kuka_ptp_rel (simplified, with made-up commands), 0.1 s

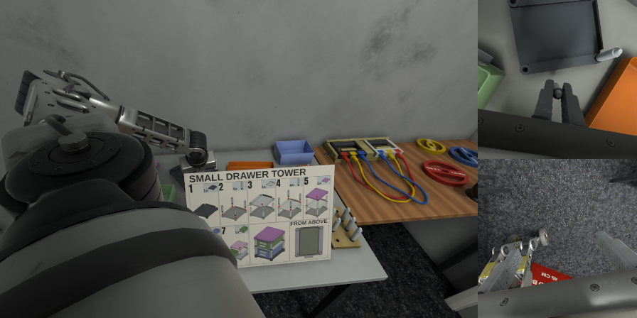R joints -5 110 9 106 110 -88 18, 359 -428 352, 0 0 -100, 0 -100 0, 110. L joints 85 102 -124 108 49 -54 -77, 254 578 88, 11 38 -92, 97 -25 1, 13. Torso joints 469. Base. Head 56 40. Camera 88 71 592, 43 63 -64, 83 -56 0

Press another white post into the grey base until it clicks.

R: PTP_REL {A1 -0.16, A2 0.08, A3 0.08, A4 -0.06, A5 0.05, A6 0.06, A7 -0.02}
L: PTP_REL {A1 -0.63, A2 1.43, A3 -0.09, A4 0.58, A5 -0.37, A6 0.83, A7 -0.65}
L: GRIP(0.0)
